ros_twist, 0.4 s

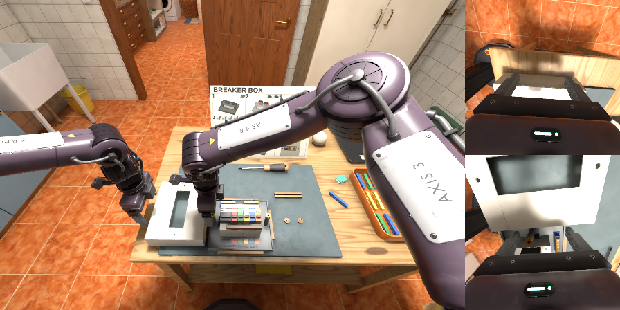R 429 75 74, 0 -1 -100, 100 0 0, 95. L 430 279 73, 0 0 -100, 100 0 0, 95. Base. Camera 135 3 650, 67 1 -74, 1 -100 0

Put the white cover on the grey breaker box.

right_twist: {linear: {x: 0.003, y: 0.011, z: -0.031}, angular: {x: 0.00, y: 0.00, z: 0.02}}
right_gripper: {position: 0.095}
left_twist: {linear: {x: -0.004, y: -0.014, z: -0.028}, angular: {x: 0.00, y: 0.00, z: 0.00}}
left_gripper: {position: 0.095}
cmd_vel: {linear: {x: 0.000, y: 0.000}, angular: {z: 0.000}}
